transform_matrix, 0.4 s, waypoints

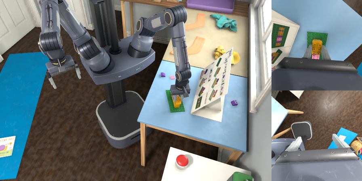R 300 -401 1182, 0 0 -100, 0 -100 0, 110. L 475 177 842, 0 0 -100, -44 -90 0, 31. Base. Camera 1062 -450 1886, -58 32 -75, 51 86 -3
right matrix: 1.000 0.000 -0.002 0.300 0.000 -1.000 0.001 -0.401 -0.002 -0.001 -1.000 1.182; gripper: 0.110
left matrix: 0.898 -0.440 0.002 0.475 -0.440 -0.898 -0.002 0.177 0.003 0.001 -1.000 0.842; gripper: 0.031
base: 0.000 0.000 0.000

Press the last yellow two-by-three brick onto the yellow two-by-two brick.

right matrix: 1.000 0.000 -0.003 0.300 0.000 -1.000 0.000 -0.401 -0.003 0.000 -1.000 1.182
left matrix: 0.898 -0.440 0.002 0.476 -0.440 -0.898 -0.002 0.176 0.003 0.001 -1.000 0.833; gripper: 0.000
